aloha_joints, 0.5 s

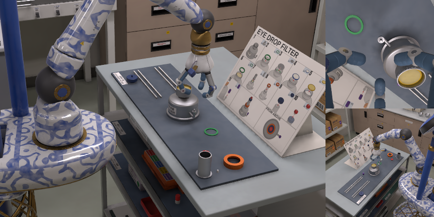R joints -20 27 -5 98 3 54 -106, 512 134 120, 0 0 -100, -50 86 0, 47, tips 0 -32 133, 27 16 133, -27 16 133. Torso joints 488. Base. Camera 103 -1398 949, 16 86 -49, 98 -17 2
[-0.357, 0.479, -0.090, 1.717, 0.052, 0.946, -1.851, 0.33, 0.000, -0.032, 0.133, 0.027, 0.016, 0.133, -0.027, 0.016, 0.133, 0.488, 0.000, 0.000, 0.000]

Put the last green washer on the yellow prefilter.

[-0.201, 0.631, -0.089, 1.697, 0.076, 0.807, -1.989, 0.33, 0.000, -0.031, 0.133, 0.028, 0.016, 0.133, -0.027, 0.016, 0.133, 0.488, 0.000, 0.000, 0.000]
